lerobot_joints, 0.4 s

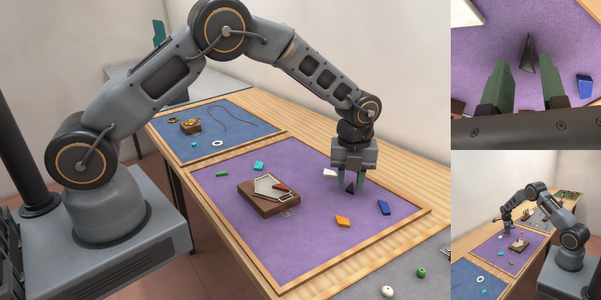R joints 20 51 80 0 49 -59, 570 -186 31, 0 -1 -100, 63 -78 0, 30. Torso joints 532. Base. Camera 21 -557 477, 44 76 -47, 83 -55 -11
{"j1.pos": 19.9, "j2.pos": 50.8, "j3.pos": 80.3, "j4.pos": -0.4, "j5.pos": 48.7, "j6.pos": -58.8, "grip.pos": 32, "t1.pos": 532.3, "forward.pos": 0.0, "left.pos": 0.0, "turn_left.pos": 0.0}

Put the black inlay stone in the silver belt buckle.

{"j1.pos": 20.1, "j2.pos": 52.3, "j3.pos": 79.8, "j4.pos": 0.0, "j5.pos": 48.2, "j6.pos": -59.3, "grip.pos": 32, "t1.pos": 532.3, "forward.pos": 0.2, "left.pos": 0.0, "turn_left.pos": 0.0}
